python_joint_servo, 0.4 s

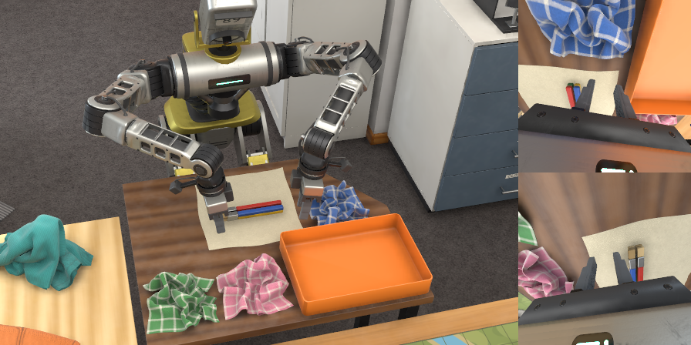R joints 112 31 -108 84 -66 80 -39, 499 -126 855, 0 12 -99, -100 4 1, 31. L joints 122 17 -127 75 -47 71 -60, 517 84 867, 0 -12 -99, 98 -22 3, 35. Torso joints 233. Base. Camera 1727 -407 2164, -71 22 -67, 28 96 2
right.servo_j([1.948, 0.537, -1.889, 1.469, -1.158, 1.401, -0.672])
right.gripper.move(0.031)
left.servo_j([2.132, 0.292, -2.210, 1.312, -0.826, 1.247, -1.054])
left.gripper.move(0.035)
torso.move(0.233)
base.move(0.000, 0.000, 0.000)

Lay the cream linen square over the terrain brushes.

right.servo_j([1.907, 0.557, -1.898, 1.450, -1.175, 1.366, -0.713])
left.servo_j([2.056, 0.262, -2.199, 1.285, -0.852, 1.195, -0.886])
left.gripper.move(0.032)
